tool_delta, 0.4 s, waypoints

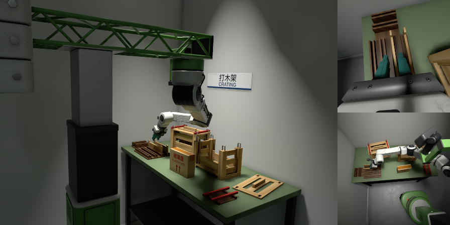R -84 438 1765, -33 79 53, 85 0 53, 26. Base. Camera 1355, 0 14 99, 100 -3 0

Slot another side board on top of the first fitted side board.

R480500552 B500500500
